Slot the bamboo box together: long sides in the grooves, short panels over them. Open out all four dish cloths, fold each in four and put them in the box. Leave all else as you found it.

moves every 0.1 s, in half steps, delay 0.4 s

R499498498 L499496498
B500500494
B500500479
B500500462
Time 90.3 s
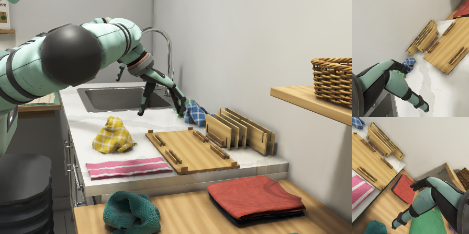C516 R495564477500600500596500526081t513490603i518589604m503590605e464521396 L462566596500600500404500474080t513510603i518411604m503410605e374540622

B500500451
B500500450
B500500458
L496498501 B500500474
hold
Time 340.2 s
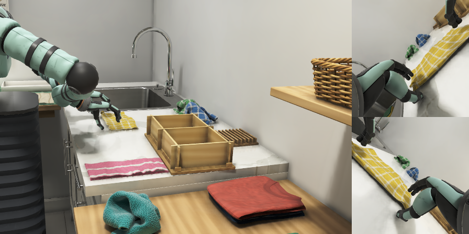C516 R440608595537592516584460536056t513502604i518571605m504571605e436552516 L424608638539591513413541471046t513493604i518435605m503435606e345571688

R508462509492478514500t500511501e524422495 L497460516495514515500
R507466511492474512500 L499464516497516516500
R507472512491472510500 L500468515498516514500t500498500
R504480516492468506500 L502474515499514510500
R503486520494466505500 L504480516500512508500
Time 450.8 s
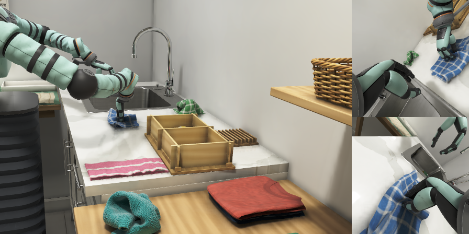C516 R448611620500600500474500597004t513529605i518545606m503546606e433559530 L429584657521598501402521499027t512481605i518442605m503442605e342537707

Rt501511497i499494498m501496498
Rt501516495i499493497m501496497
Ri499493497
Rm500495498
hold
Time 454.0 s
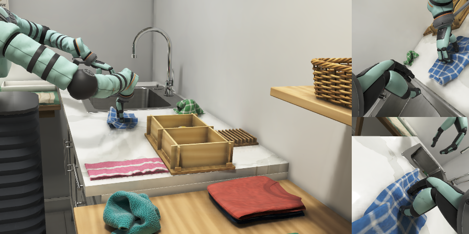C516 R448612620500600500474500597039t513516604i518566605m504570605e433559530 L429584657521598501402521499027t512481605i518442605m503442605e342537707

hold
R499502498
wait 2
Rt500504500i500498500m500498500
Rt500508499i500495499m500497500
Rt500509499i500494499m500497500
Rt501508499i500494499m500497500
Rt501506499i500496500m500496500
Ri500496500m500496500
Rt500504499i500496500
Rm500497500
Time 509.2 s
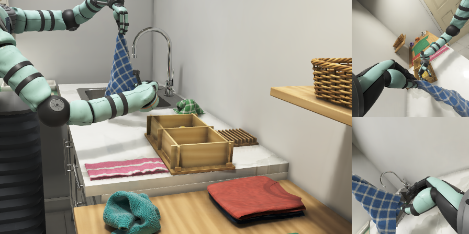C516 R470570596436504577577500564025t512520605i518558605m503558605e419574507 L448525623509599486446517582000t513465606i518455606m504460606e381518688

R493498508500496500500 L489498501500524500500
R493496508500496500500 L489498501500524500500
R493496508500494500500 L489498501500524500500
R493498508500494500500 L488496499500524500500
R493498508500494500500 L490496499500524500500
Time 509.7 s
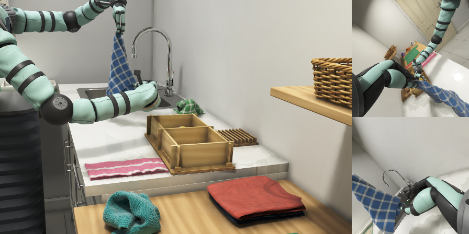C516 R469571599433503574574500567025t512520605i518558605m503558605e420574510 L446525624506599484467517593000t512464606i518456606m504460606e383519686

R493496508500496500500 L489498501500524500500
R493496508500496500500 L489498501500524500500
R493498508500494500500 L490496499502524501500
R494498507 L490496499502520501500
R495498503498498499500 L492498500500514500500
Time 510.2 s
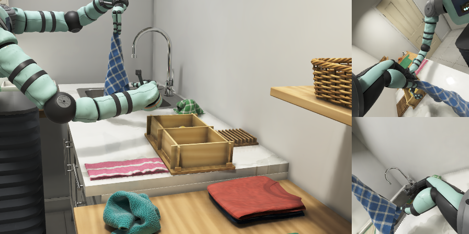C516 R467571601429503570570500571025t512520605i518558605m503558605e422573512 L444525624502598483490518598000t512464606i518456606m504460606e386519683

hold
hold
hold
hold
hold
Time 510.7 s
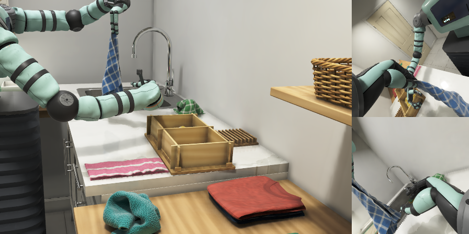C516 R467571603427503568568500573025t512520605i518558605m503558605e422572514 L442525624499599483507517598000t512464606i518456606m504460606e388518680

hold
hold
hold
hold
hold
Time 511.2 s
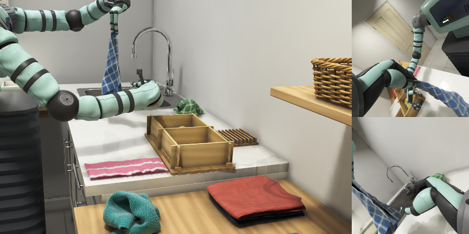C516 R467571603427504568568500573025t512520605i518558605m503558605e422572514 L442525624499599483507517598000t512464606i518456606m504460606e388518680

hold
hold
hold
hold
hold
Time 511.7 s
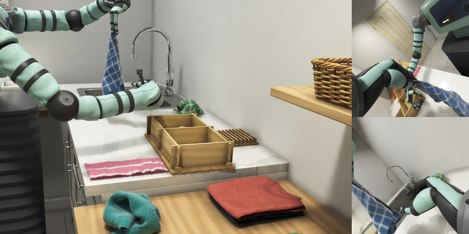C516 R467571603427504568568500573025t512520605i518558605m503558605e422572514 L442525624499599483507517598000t512464606i518456606m504460606e388518680

hold
hold
hold
hold
hold
hold
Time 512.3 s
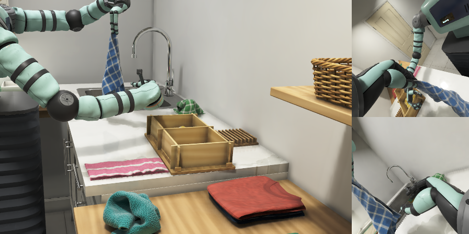C516 R467571603427504568568500573025t512520605i518558605m503558605e422572514 L442525624499599483507517598000t512464606i518456606m504460606e388518680

hold
hold
hold
hold
hold
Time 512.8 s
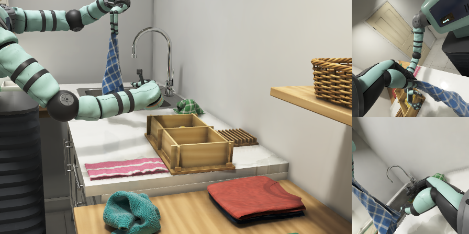C516 R467571603427504568568500573025t512520605i518558605m503558605e422572514 L442525624499599483507517598000t512464606i518456606m504460606e388518680

hold
hold
hold
hold
hold
hold
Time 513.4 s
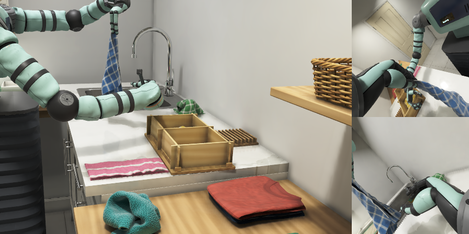C516 R467571603427504568568500573025t512520605i518558605m503558605e422572514 L442525624499599483507517598000t512464606i518456606m504460606e388518680

hold
hold
hold
hold
hold
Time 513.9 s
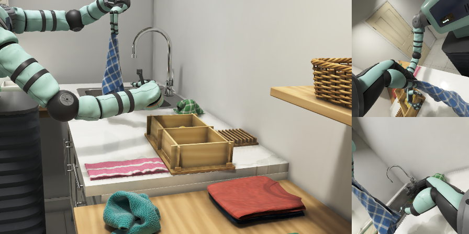C516 R467571603427504568568500573025t512520605i518558605m503558605e422572514 L442525624499599483507517598000t512464606i518456606m504460606e388518680

R495498496501504498500
R492498493501510498500
R488500492502516501500
R486502492502520501500
R484502491500522500500
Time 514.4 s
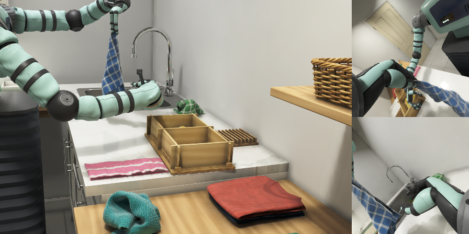C516 R466571602428504569569500572025t512520605i518558605m503558605e422573513 L442525624499599483507517598000t512464606i518456606m504460606e388518680

R484500491500522500500
R486500490500522500500
R486502490500522500500
R484502491500520500500
R483502493502520501500
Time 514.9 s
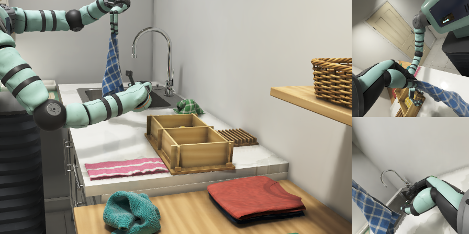C516 R464572601442504581581500558025t512520605i518558605m503558605e413578505 L442525624499599483507517598000t512464606i518456606m504460606e388518680

R484502491502522501500e476506474
R484502491500522500500e482500470
R486502492500522500500e483500474
R486502492500520500500e486498475
R487502494500516500500e491496481
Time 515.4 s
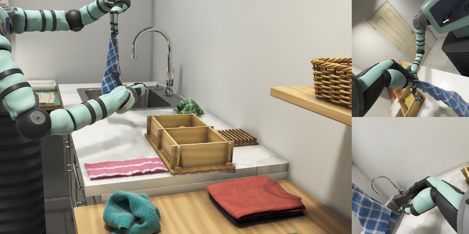C516 R461573598460503592592500540025t512520605i518558605m503558605e405582497 L442525624499599483507517598000t512464606i518456606m504460606e388518680

R490498497500512500500e495498488
R492496500500506500500e497500495
hold
R498498499
hold
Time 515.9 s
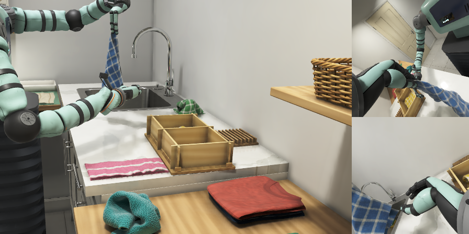C516 R458574597476504597597500524025t512520605i518558605m503558605e401581491 L442525624499599483507517598000t512464606i518456606m504460606e388518680

hold
hold
hold
hold
R496498505501496498500
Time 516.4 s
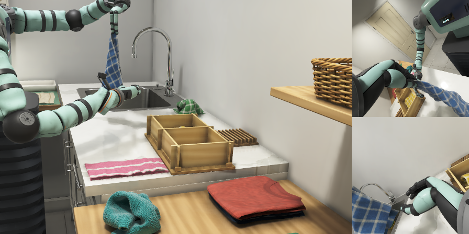C516 R458574597477503597597500523025t512520605i518558605m503558605e401581491 L442525624499599483507517598000t512464606i518456606m504460606e388518680

R498498508501490498500
R499500510499486498500
R500500513499482496500
R498500514499480496500
R498498514499480496500
R498498514500480494500
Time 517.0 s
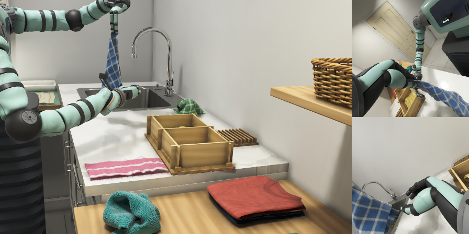C516 R458575598471504596596499529025t512520605i518558605m503558605e403581492 L442525624499599483507517598000t512464606i518456606m504460606e388518680

R498500514500480494500
R497500516499480496500
R498500514499480496500
R498500514499482496500
R495500515499484496500
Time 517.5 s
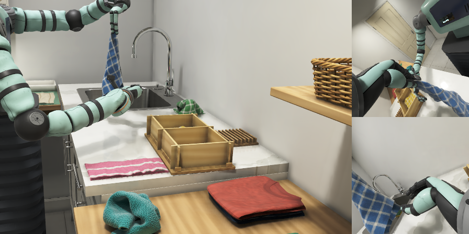C516 R458576602453506588588494547025t512520605i518558605m503558605e406582500 L442525624499599483507517598000t512464606i518456606m504460606e388518680

R492500514
R488500513500496500500
R485500514
R485498514
R487498515
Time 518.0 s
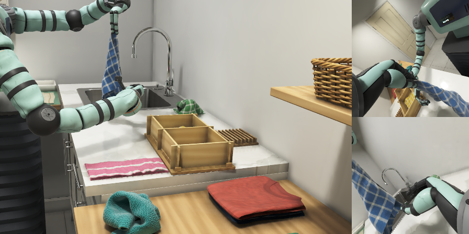C516 R457577606440508580579492560025t512520605i518558605m503558605e411581507 L442525624499599483507517598000t512464606i518456606m504460606e388518680

R487498515
R486498513
R486498513
R488498511
R491498508
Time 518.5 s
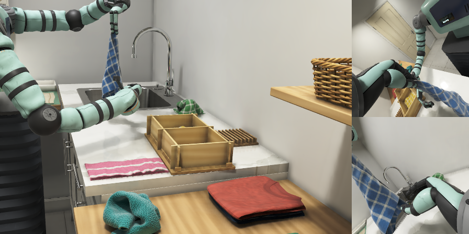C516 R454577610440508579579492561025t512520605i518558605m503558605e411582509 L442525624499599483507517598000t512464606i518456606m504460606e388518680

hold
hold
hold
Rt500506500i500495500m500496500
hold
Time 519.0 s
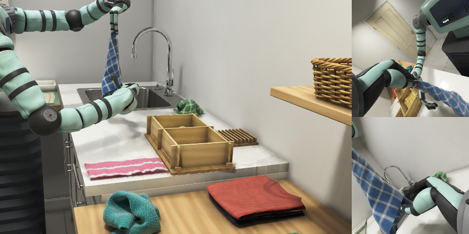C516 R452577612440508579579492561025t512520605i518558605m503558605e410582510 L442525624499599483507517598000t512464606i518456606m504460606e388518680

Rt500506500i500495500m500496500
Rt500505500i500495500m500496500
Rt500505500i500495500m500496500
Rt500505500i500495500m500496500
Rt500505500i500495500m500495500
Rt500505500i500495500m500495500
Rt500506500i500494500m500495500
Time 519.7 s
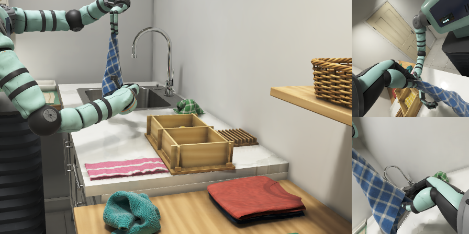C516 R452577612440508579579492561011t513528605i518551605m503552605e410582510 L442525624499599483507517598000t512464606i518456606m504460606e388518680

Rt500506500i500494499m500495500
Rt500507499i500493498m500495500
Rm500495500
Rt500504499i499498499m501494500
Rt501511497i499495498m501498499
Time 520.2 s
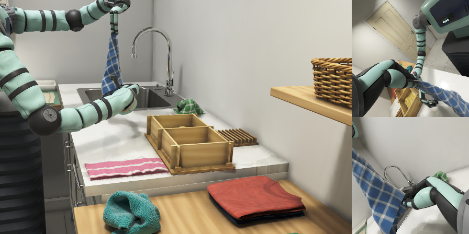C516 R452577612440508579579492561000t513534605i518545606m503545605e410582510 L442525624499599483507517598000t512464606i518456606m504460606e388518680

Rt501516495i498492497m501498497
Rt502517495i499491497m500497497
hold
Ri499490496
hold
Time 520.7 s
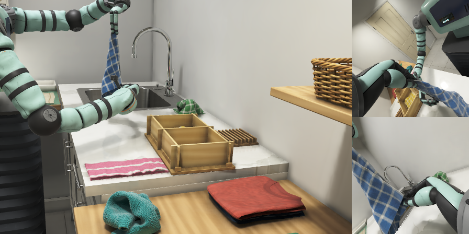C516 R452577612440508579579492561000t512535606i518544606m504542606e410582510 L442525624499599483507517598000t512464606i518456606m504460606e388518680

hold
hold
hold
hold
hold
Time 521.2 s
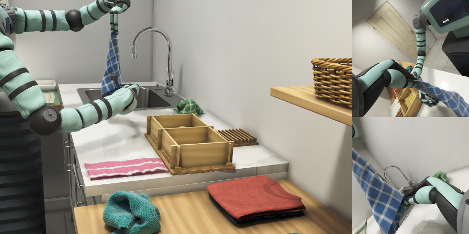C516 R452577612440508579579492561000t512536605i519544606m503543606e410582510 L442525624499599483507517598000t512464606i518456606m504460606e388518680

hold
hold
R505492497495502496500 L500498506501502498500
R512488495488506490500 L506500514502502494500
R521482494483508487500 L510502522502500492500
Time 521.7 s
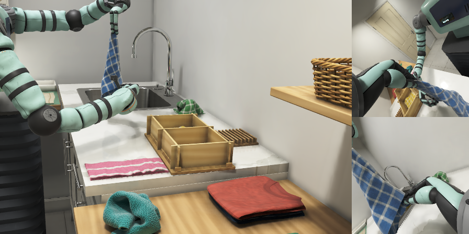C516 R452577612440508579579492561000t512537605i519544606m503543606e410582510 L442525624499599483507517598000t512464606i518456606m504460606e388518680

R525476493477508485500 L513504527503500490500
R527474493476510482500e550442471 L514506529503500488500
R528474491476510482500 L514506531503500488500
R528474491476510482500 L514506531503502488500
R527474493476510482500 L516506530505502489500
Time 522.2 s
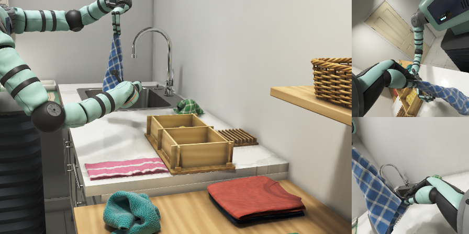C516 R456575611445523580581493558000t512537605i519544606m503543606e417576505 L445526629504599484509515598000t512464606i518456606m504460606e387518681

R526472495476510482500 L517508528505500489500
R526472497476510482500 L515508525503500488500
R523472499476510482500 L515508525503500488500
R523472499476510482500 L517510526503500488500
R526470497476510482500 L517510526503500488500
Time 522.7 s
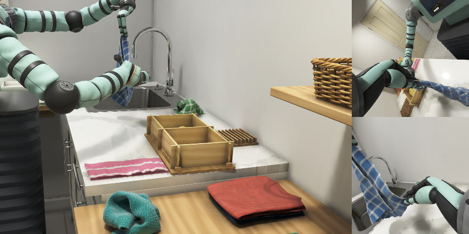C516 R465569609459550576585492551000t512537605i519544606m503543606e428560499 L451528637514598487511511599000t512464605i518456606m504460606e387519681

R525470499476510482500 L517510526505500489500
R523470500476510482500 L518510524505502489500
R522470502476510482500 L518512522503502488500
R522470502476510482500 L517512522503500488500
R522470504474510482500 L517512520503500488500
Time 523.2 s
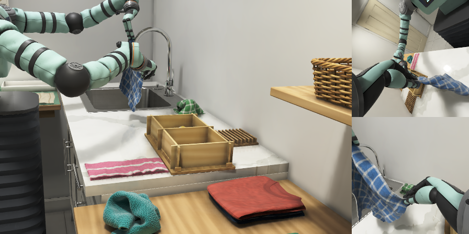C516 R473563608476572565588489545000t512537605i519544606m503543606e435548501 L457532644524596490513507599000t512464605i518456606m504460606e387521681

R522470504474510482500 L519512520503500488500
R522470504476510482500 L519512520503500488500
R521470506476510482500 L519512520503500488500
R521468508476510482500 L520514518505500489500
R521468508476510482500 L521516514505502489500
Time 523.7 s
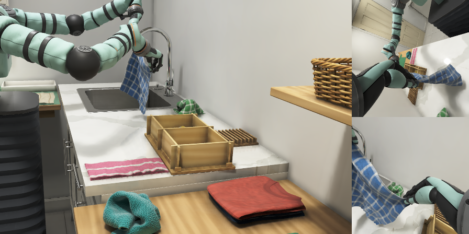C516 R481556608494588547590484540000t512537605i519544606m503543606e440538508 L463536650534594492514503599000t512464605i518456606m504460606e388523680

R518468509476510482500 L521514514503502488500
R518470509476510482500 L521514514503500488500
R519470508476510482500 L521514514503500488500
R515474506482508484500 L515510513503500490500
R511482505486506490500 L510506507504500493500
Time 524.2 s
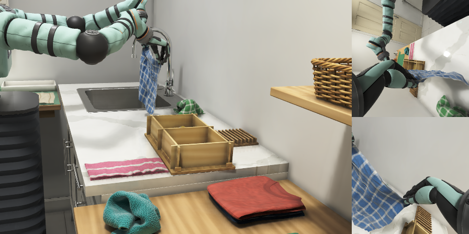C516 R488549610513596525591479535000t512537605i519544606m503543606e444528519 L470541656544590495515498599000t512464605i518456606m504460606e389524677

R504488501 L504502501
R499494498499500498500
hold
hold
hold
